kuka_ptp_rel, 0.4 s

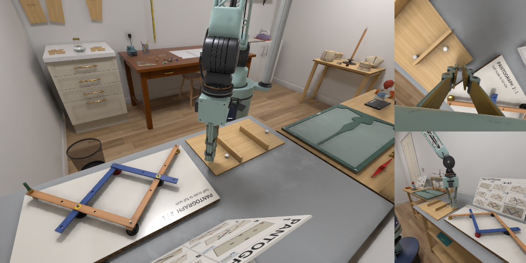R joints 0 34 114 0 32 -90, 723 -3 65, 0 0 -100, 100 -1 0, 14. Torso joints 37. Base. Camera 1213 64 512, -79 -19 -58, -26 97 3

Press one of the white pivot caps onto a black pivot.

PTP_REL {A1 3.20, A2 -0.54, A3 -7.52, A4 0.03, A5 8.07, A6 -3.25}
GRIP(0.3)
